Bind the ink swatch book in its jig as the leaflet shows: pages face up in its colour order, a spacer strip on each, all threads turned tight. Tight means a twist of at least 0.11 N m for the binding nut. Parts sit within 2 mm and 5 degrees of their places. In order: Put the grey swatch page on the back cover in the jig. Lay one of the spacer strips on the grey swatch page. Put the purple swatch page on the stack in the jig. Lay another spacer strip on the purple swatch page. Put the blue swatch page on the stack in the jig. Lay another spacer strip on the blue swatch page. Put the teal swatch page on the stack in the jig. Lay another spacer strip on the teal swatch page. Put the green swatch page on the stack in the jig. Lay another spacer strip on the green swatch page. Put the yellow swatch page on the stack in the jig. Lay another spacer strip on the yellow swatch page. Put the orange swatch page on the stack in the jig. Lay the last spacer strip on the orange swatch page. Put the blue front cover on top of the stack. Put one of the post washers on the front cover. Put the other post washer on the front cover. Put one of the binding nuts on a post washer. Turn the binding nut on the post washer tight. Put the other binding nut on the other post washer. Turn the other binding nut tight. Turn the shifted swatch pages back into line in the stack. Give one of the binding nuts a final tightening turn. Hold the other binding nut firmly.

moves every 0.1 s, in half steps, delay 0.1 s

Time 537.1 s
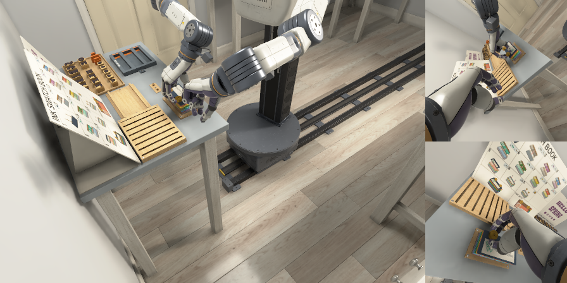C546 R458645452500600500410500457020t515529624i524564626m506564625r490540566l479539559e444588537 L482618396469595492553511416013t515467625i524440625m507439626r490460566l479461560e552588441

Rt500504500m500495500
Rt500504499i499496500m500497499
Rt501514496i498491498m500493497r500500498l500500498
Rt502518494i498488497m500491495r500500497
Rl501500497
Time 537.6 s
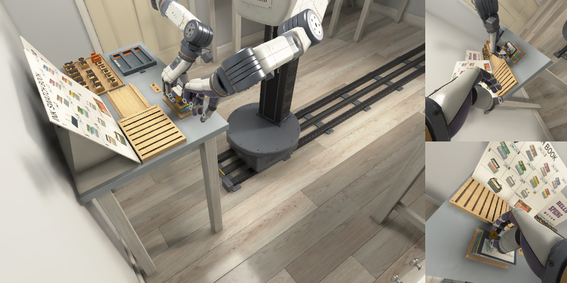C546 R458645452500600500410500457017t515531624i524564626m506562626r490540565l479539558e444588537 L482618396469595492553511416013t515467625i524440625m507439626r490460566l479461560e552588441

Rt502518494i499488497m500490496r500500497
Rt502519494r500500497l501501498
Rl500500498
Rt502520493i497488496m499489495r500500497l500500498
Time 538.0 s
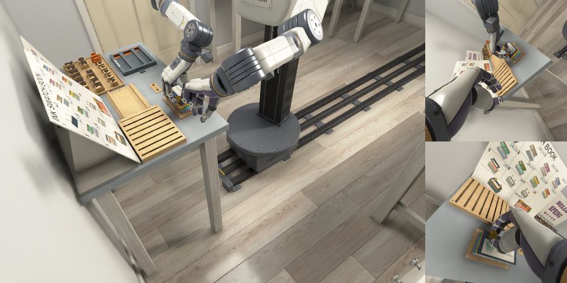C546 R458645452500600500410500457015t515532624i525563626m506562625r491540560l479540554e444588537 L482618396469595492553511416013t515467625i524440625m507439626r490460566l479461560e552588441

Rt502521492l500500498
Rt502520493r500501497l500501498
R502500499500504500500t502518494i498489496m500490496l500501498
R502502499500510500500
R503502501500516500500t503518494r499501499l500501499
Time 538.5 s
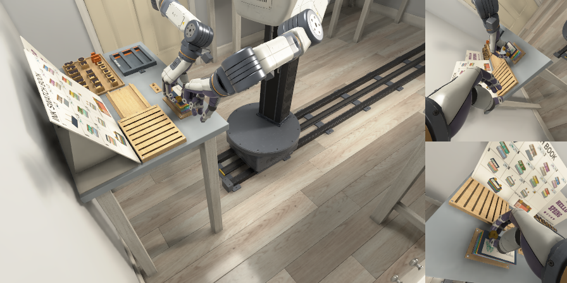C546 R458645451500600500409500459015t514532624i524563625m506562625r491541557l479541552e445589537 L482618396469595492553511416013t515467625i524440625m507439626r490460566l479461560e552588441

R503502501500520500500t504521493i498488496m500489495l500501499
R502502499500520500500t504523491i497486495m500487494r499501499
R504502498502518499500t505526490i497485495m499486493r500501499
R503502501501518497500
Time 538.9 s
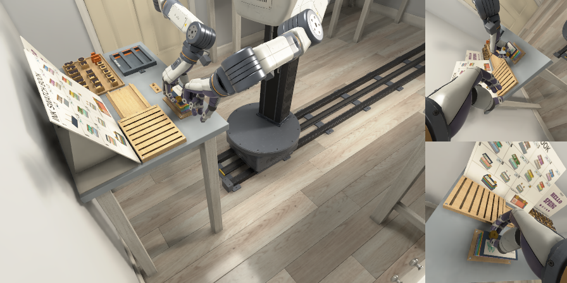C546 R458645451500600500404500472015t512532624i524563625m506562625r490542556l478542551e448589534 L482618396469595492553511416013t515467625i524440625m507439626r490460566l479461560e552588441

R503502501499520498500t507526490m499485493r500501499
R503502501500520500500
R503502501500520500500
R502502499500516500500
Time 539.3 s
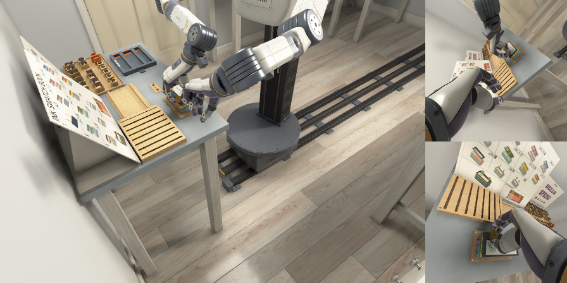C546 R458645451500600500401500484014t512533624i525562625m505562625r490543556l478542551e450590532 L482618396469595492553511416013t515467625i524440625m507439626r490460566l479461560e552588441

R502502499500512500500
R503502501500508500500t509526490
R503502501502508499500
R503502501502508499500
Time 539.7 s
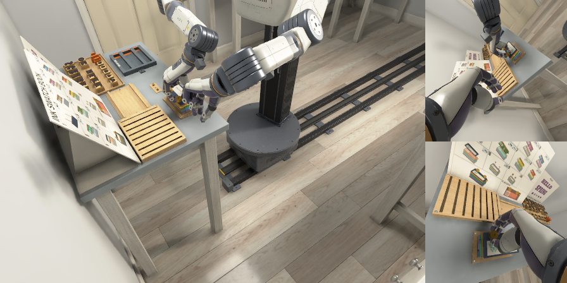C546 R458645451500600500400500491014t512533624i525562625m505562625r490543556l478542551e452591531 L482618396469595492553511416013t515467625i524440625m507439626r490460566l479461560e552588441

R503502501500508500500t510526489
R503502501500506500500
R502502499500506500500
R502502499500508500500t511525489i496485494
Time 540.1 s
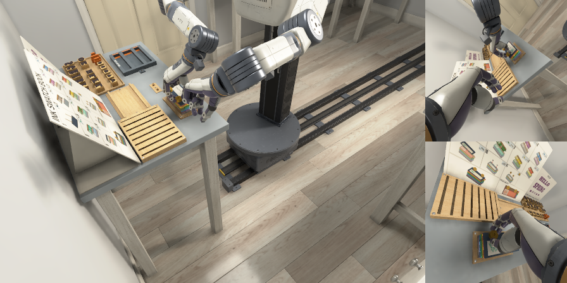C546 R458645451500600500400500495014t512533623i525562625m505562625r490543556l478542551e453591530 L482618396469595492553511416013t515467625i524440625m507439626r490460566l479461560e552588441

R500500500500498500500
hold
hold
hold
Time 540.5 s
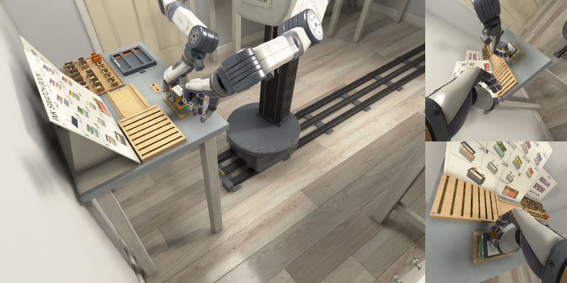C546 R458645452500600500400500494015t513532623i523563625m505561625r490543556l478542551e453591530 L482618396469595492553511416013t515467625i524440625m507439626r490460566l479461560e552588441

hold
Rt505514496i499492498m500493497
Rt501500500i500499500m500499500
Rt500498500i500502500m500502500
Rt500496500i500504500m500504500
Rt501493500i500507500m500508500r500499502l500499501
Rt502493501i500507500m500508500r500497503l501497503
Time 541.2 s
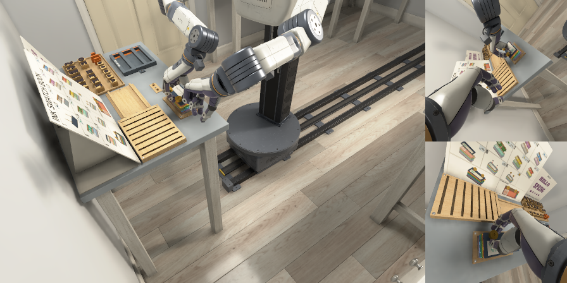C546 R459645451500600500400500494024t513527624i524567626m505566625r490542556l478541551e453591530 L482618396469595492553511416013t515467625i524440625m507439626r490460566l479461560e552588441

Rt502496501i500503500m501505500r500498506l500498505
Rm501501500r500499504l500499503
R500498500r500500503l500500502
R500496500r500500502l500501503
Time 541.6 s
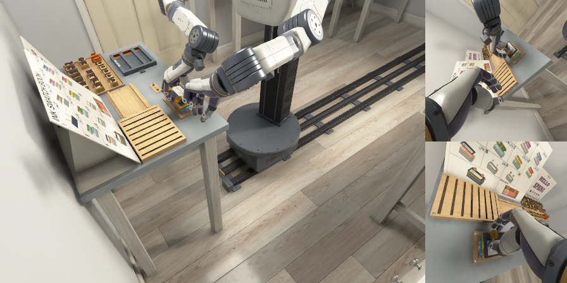C546 R459645451500600500400500494032t515523625i524570626m506571625r490540562l478539555e453591530 L482618396469595492553511416013t515467625i524440625m507439626r490460566l479461560e552588441

R500488500r500500502
R500478500r500500502
R496468506500494500500r500500502l501500501
R489466518500484500500r500500502
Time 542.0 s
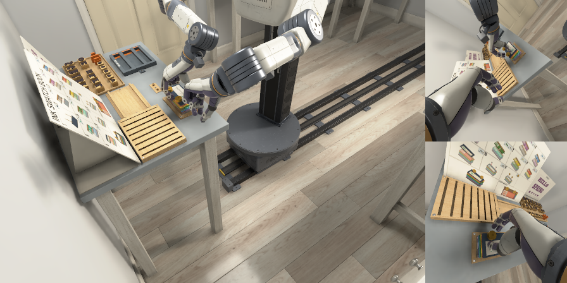C546 R459641452500600500400500493032t515523625i524570626m506571625r490540564l478540558e452589531 L482618396469595492553511416013t515467625i524440625m507439626r490460566l479461560e552588441

R476474535500470500500r500500502
R467486548500456500500l500499501
R463498554502448499500e421488587
R466504555502446499500e426490593
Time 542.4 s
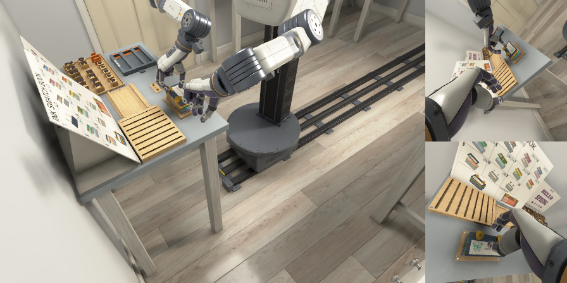C546 R453638460500600500406500465032t515523625i524570626m506571625r490540566l479539559e438587543 L482618396469595492553511416013t515467625i524440625m507439626r490460566l479461560e552588441

R474510545502458499500e446496575
R486520526499476498500
R493528510499490498500
R498528501
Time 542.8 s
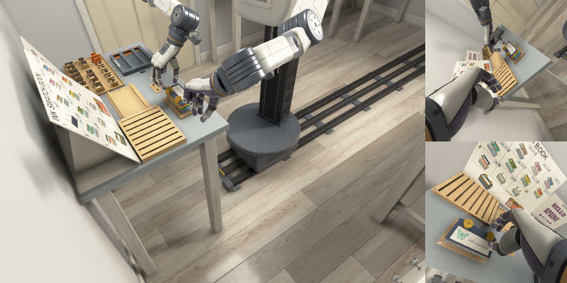C546 R449641467500600500415500447032t515523625i524570626m506571625r490540566l478539559e431587554 L482618396469595492553511416013t515467625i524440625m507439626r490460566l479461560e552588441

R500522500
R502516499
R500510500
hold
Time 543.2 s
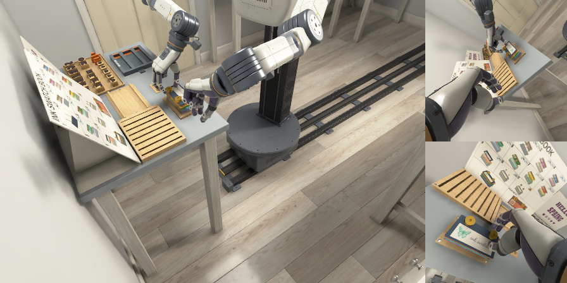C546 R449645467500600500415500447032t515523625i524570626m506571625r490540566l478539559e431589554 L482618396469595492553511416013t515467625i524440625m507439626r490460566l479461560e552588441

hold
R500500500
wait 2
Rt500506500i500494500m500495500
hold
Rt500506500i500494500m500494500
Rt500505500i500494500m500494500
